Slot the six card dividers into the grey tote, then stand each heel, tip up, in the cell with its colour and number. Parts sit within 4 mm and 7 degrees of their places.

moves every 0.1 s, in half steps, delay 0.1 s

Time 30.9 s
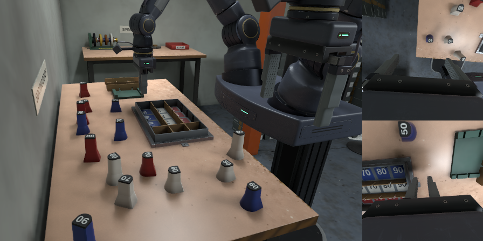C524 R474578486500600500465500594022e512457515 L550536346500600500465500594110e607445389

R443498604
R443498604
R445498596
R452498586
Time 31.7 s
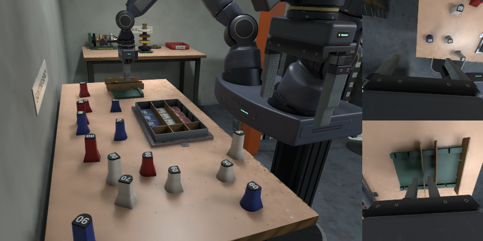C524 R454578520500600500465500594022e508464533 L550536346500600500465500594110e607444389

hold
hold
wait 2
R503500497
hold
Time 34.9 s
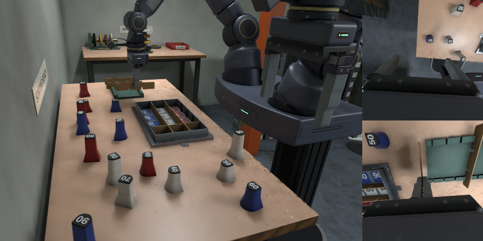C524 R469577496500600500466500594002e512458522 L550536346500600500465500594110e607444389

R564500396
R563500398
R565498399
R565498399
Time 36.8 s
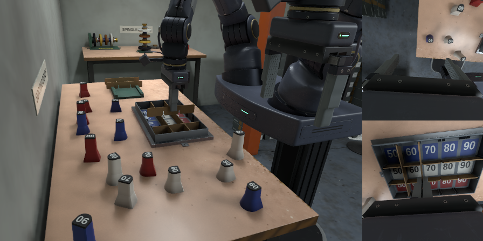C524 R504577441500600500466500594002e519457486 L550537346500600500465500594110e607444389

R501500503
hold
hold
R500502500
R501506498500498500500
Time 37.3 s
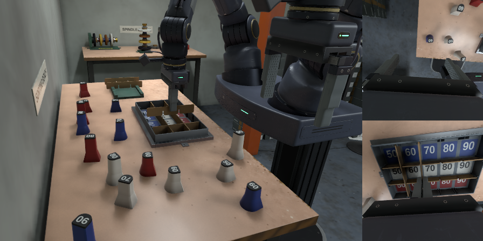C524 R503577441500600500466500594002e519457486 L550537346500600500465500594110e607444389

R501512498
R502518501
R501524503
R501526503
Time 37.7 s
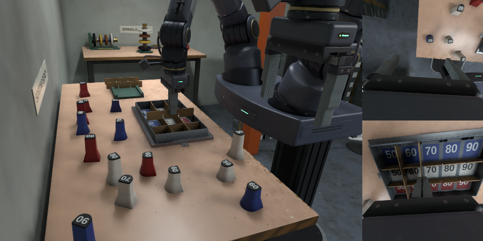C524 R503581440500600500465500594002e518458484 L550537346500600500465500594110e607444389

R501526503
R501526503
R501520503
R499514502
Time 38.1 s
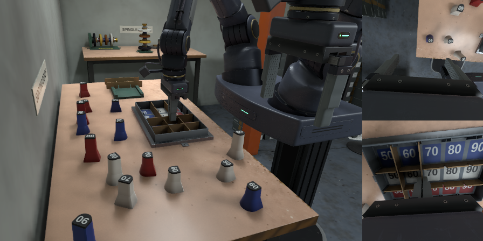C524 R503586440500600500465500594002e517461481 L550537346500600500465500594110e607444389

hold
hold
R502504501499500502520
hold
hold
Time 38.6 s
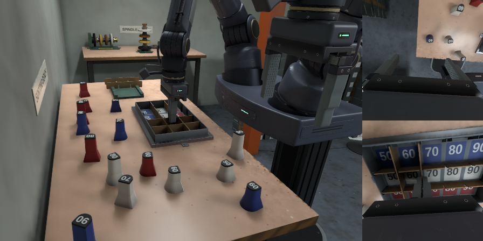C524 R503586440500600500465500594002e516461480 L550537346500600500465500594110e607444389

hold
hold
hold
R499496502
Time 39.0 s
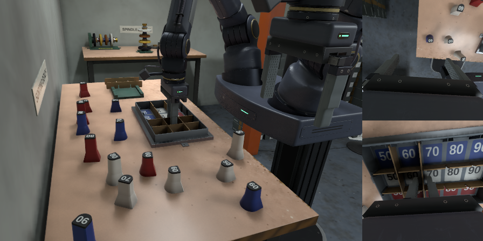C524 R503587440500600500465500594022e516462480 L550537346500600500465500594110e607445389

R499488502
R501478503
R501464503
R498456506
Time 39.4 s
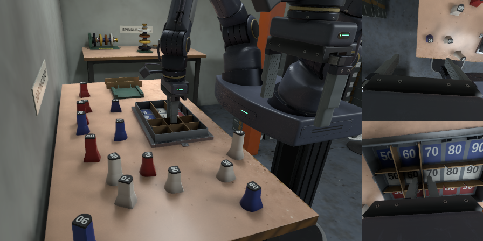C524 R503585440499600500465500594022e517460481 L550537346500600500465500594110e607444389

R488466524
R475482547
R455494576
R444498598
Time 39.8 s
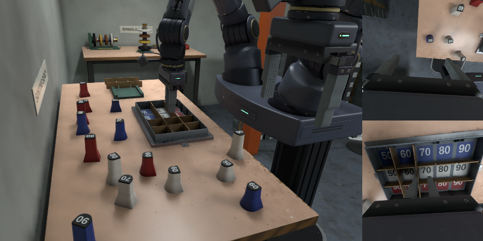C524 R501578445499600500465500594022e518457489 L550537346500600500465500594110e607444389

R439500607
R438498611
R438498611
R438498611
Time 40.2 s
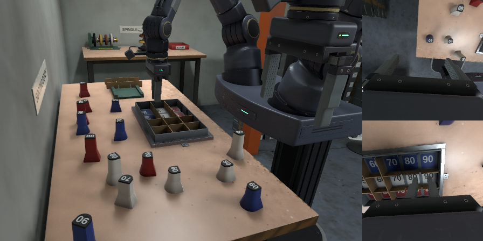C524 R487578467500600500465500594022e514456505 L550537346500600500465500594110e607444389

R437498608
R436498612
R436498610500500500500
R439498607
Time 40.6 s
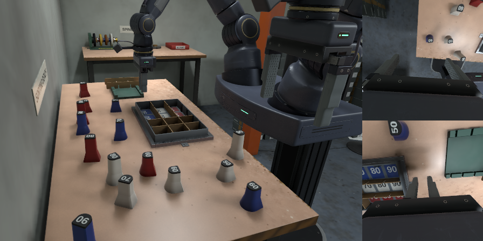C524 R471578494500600500465500594022e512458522 L550536346500600500465500594110e607444389

R437498608
R439498607
R443500602e486526546
R452500586e486526539
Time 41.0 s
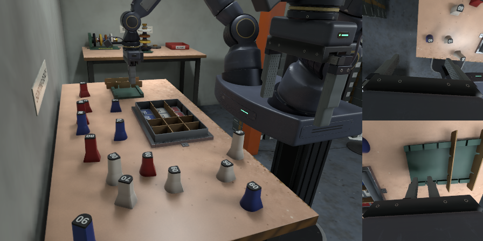C524 R459578514500600499465501594022e510461530 L550536346500600500465500594110e607444389

R468498557
R485498527
R495498511
hold
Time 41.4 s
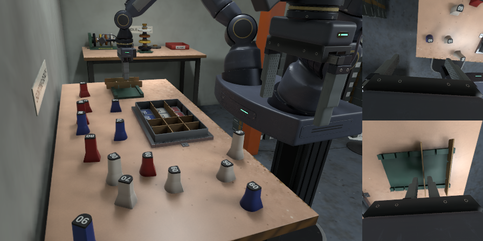C524 R451578527500600499465501594022e508465536 L550536346500600500465500594110e607444389

hold
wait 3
R503498499
hold
R503498499
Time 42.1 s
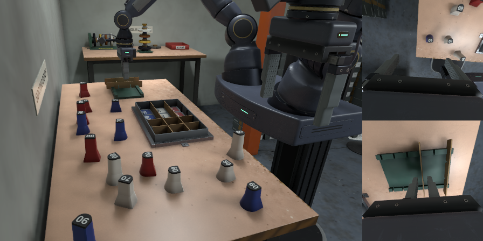C524 R451578527500600500465500594022e508465536 L550536346500600500465500594110e607444389

hold
hold
R502508501
R502518501501502498500
R502526501
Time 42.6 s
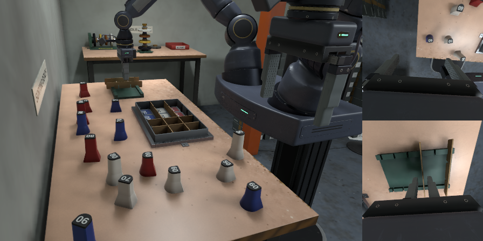C524 R451579527500600500465500594022e508466536 L550536346500600500465500594110e607444389

R500528500
R499522502
R502514501500500500478
hold
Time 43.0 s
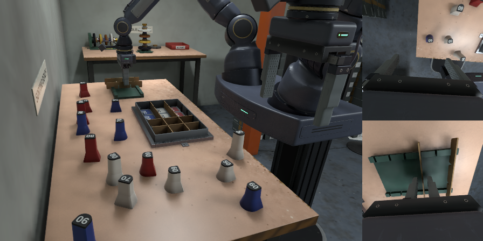C524 R451584527501600500466500594022e504469536 L550536346500600500465500594110e607444389

hold
hold
hold
hold
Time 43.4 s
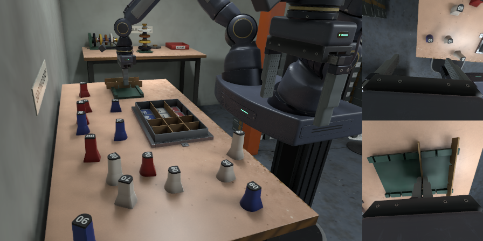C524 R451585527501600500466500594002e504469536 L550536346500600500465500594110e607444389

hold
R500490500
R502478501
R503466499
R506460495
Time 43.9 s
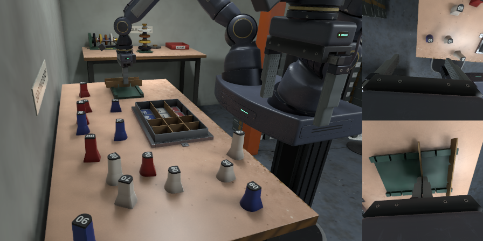C524 R451583527501600500466500594002e505468536 L550536346500600500465500594110e607444389

R515470478
R529486455
R546496426
R561498406
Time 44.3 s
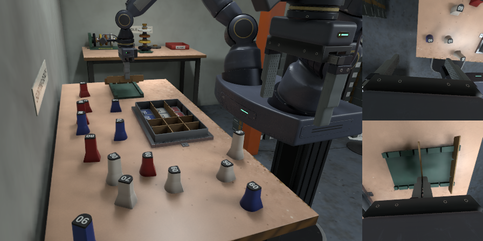C524 R456577520501600500466500594002e510462532 L550536346500600500465500594110e607444389

R568498397
R569498394
R569500392
R569500394
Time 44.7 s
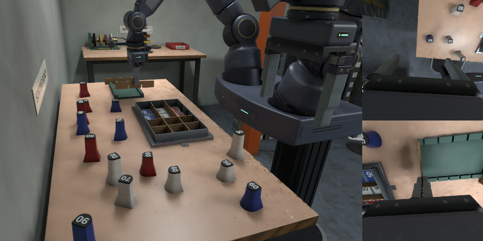C524 R468577501500600500466500594002e512458525 L550536346500600500465500594110e607444389

R568500396
R569498394
R569498394
R568498396
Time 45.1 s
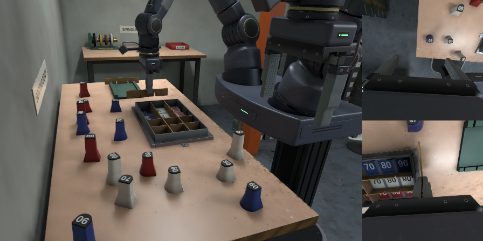C524 R483577477501600501466500594002e514455512 L550536346500600500465500594110e607444389

R563500405
R556500415e511502445
R537498442e507504464
R520498471e503502482
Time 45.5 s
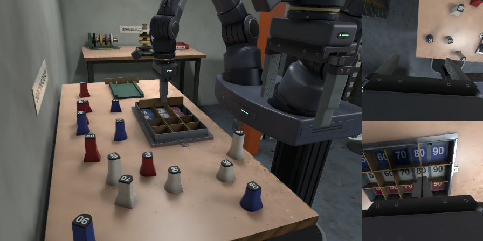C524 R497577457501600501466500594002e517455497 L550537346500600500465500594110e607444389

R507498492497500501500e500500494
R503500499e498500499
hold
hold
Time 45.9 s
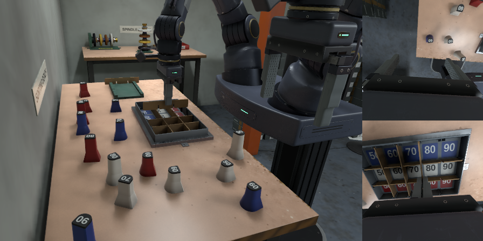C524 R499577452500600500466500594002e517455495 L550537346500600500465500594110e607444389

hold
hold
R501498504
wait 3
R497504501500498500500
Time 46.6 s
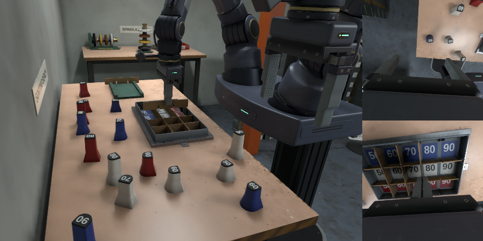C524 R499577453500600500466500594002e517455495 L550537346500600500465500594110e607444389

R498508499
R498514499
R500518500
R501522503
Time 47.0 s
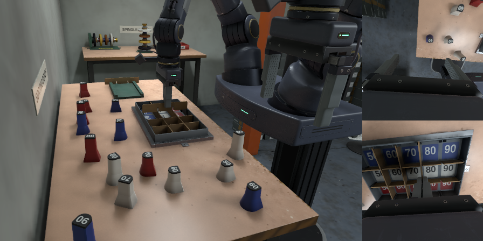C524 R499580453500600500465500594002e516456494 L550537346500600500465500594110e607444389

R501526503
R499530502
R499526502
R499518502
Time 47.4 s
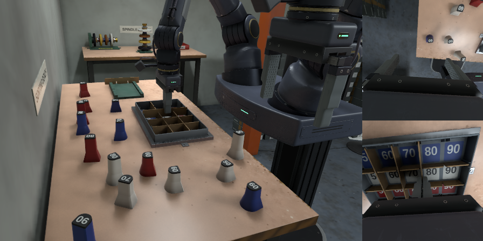C524 R499585453500600500465500594002e514459490 L550537346500600500465500594110e607444389

R499512502
hold
hold
R500504500
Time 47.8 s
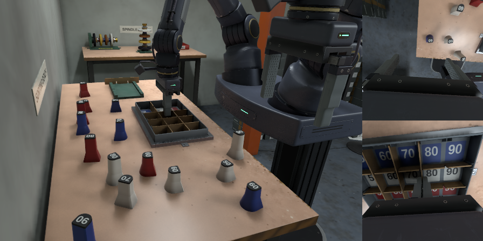C524 R499586453501600500465500594002e513460490 L550537346500600500465500594110e607444389

hold
R500504500499500504520
hold
hold
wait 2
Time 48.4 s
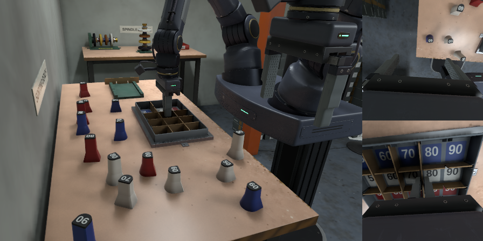C524 R499587452501600500465500594022e513460489 L550537346500600500465500594110e607444389

hold
hold
R499490502
R501478503
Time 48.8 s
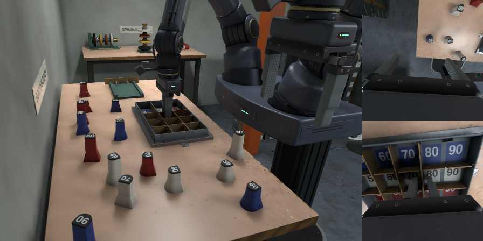C524 R499587453500600500465500594022e513460489 L550537346500600500465500594110e607444389

R501464503
R498456506
R490468520
R480484538
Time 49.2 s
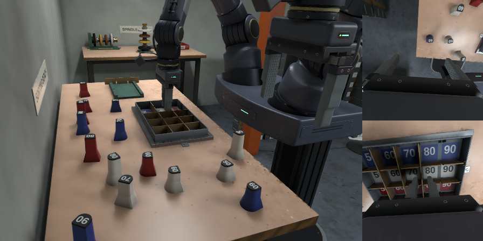C524 R498579454500600500465500594022e516456495 L550537346500600500465500594110e607444389

R465496565
R452498586
R446498600
R443498602
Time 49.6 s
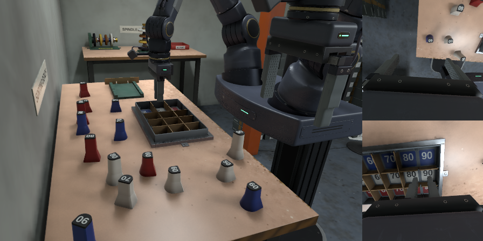C524 R490578468500600500465500594022e515455504 L550537346500600500465500594110e607444389

R439498607
R443498604
R442500605
R443498602
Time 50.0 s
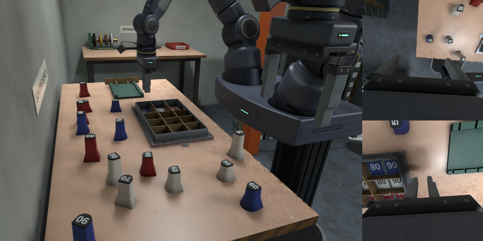C524 R476578490500600499465501594022e513456518 L550536346500600500465500594110e607444389

R442498605
R443498604
R443498602
R443498604
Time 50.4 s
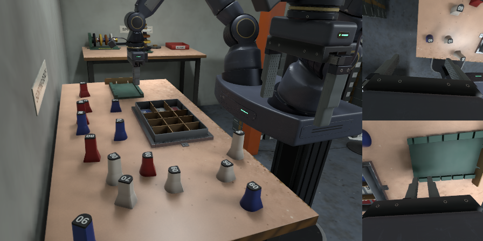C524 R463578513500600500465501594022e512459529 L550536346500600500465500594110e607444389

R443500602
R443498602502500501500
R449498591
R458498575
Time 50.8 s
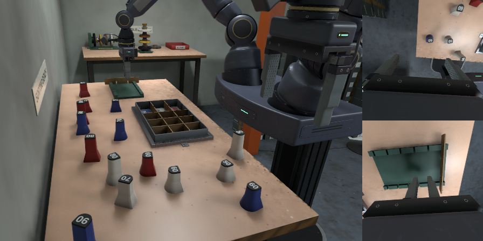C524 R451578534500600500465500594022e509465538 L550536346500600500465500594110e607444389

R475498547
R488498524
R496498507
hold
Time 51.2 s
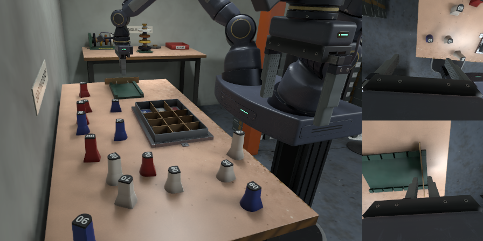C524 R445578543500600500465500594022e506470542 L550536346500600500465500594110e607444389

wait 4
R503498499
hold
R503498499
hold
hold
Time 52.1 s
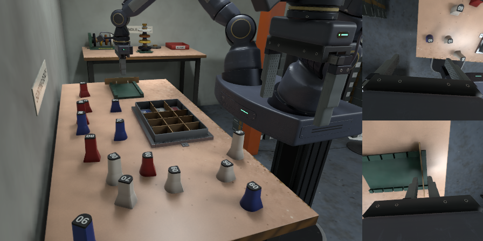C524 R445578543500600500465500594022e506469541 L550536346500600500465500594110e607444389

R502508501
R502518501
R502526501
R502528501
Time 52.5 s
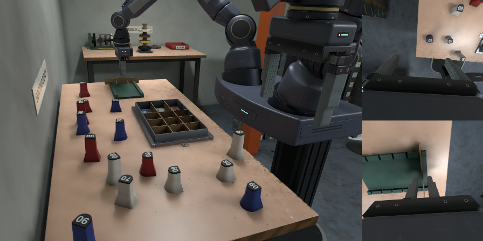C524 R445580543500600500465500594022e505470541 L550536346500600500465500594110e607444389

R502522501
R502514501500500500478
hold
hold
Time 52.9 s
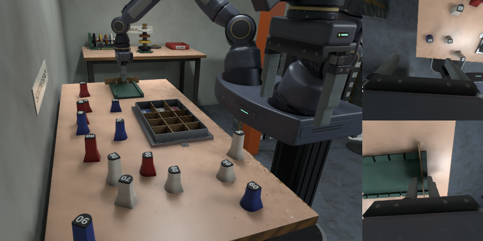C524 R445585543500600500465500594022e503473542 L550536346500600500465500594110e607444389

hold
hold
hold
hold
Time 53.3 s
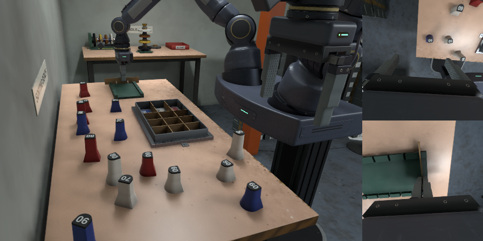C524 R445585543500600500465500594002e503473542 L550536346500600500465500594110e607444389

R503494499
R503488499
R503478499
R503468497
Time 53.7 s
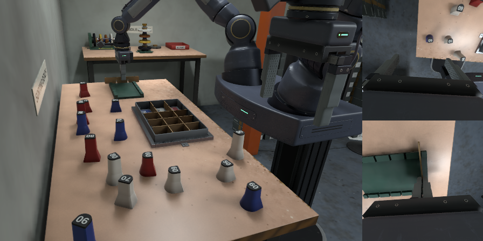C524 R445584543500600500465500594002e504473542 L550536346500600500465500594110e607444389

R512468483
R524474463e521476494
R541482437
R553492418
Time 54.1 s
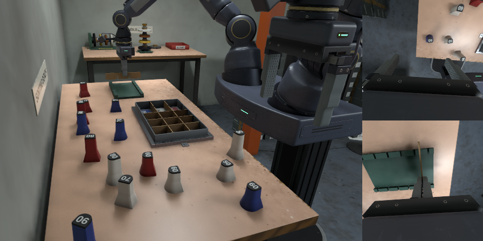C524 R449578538500600500465500594002e507468541 L550536346500600500465500594110e607444389

R560498403
R563500398
R565498399
R565498399
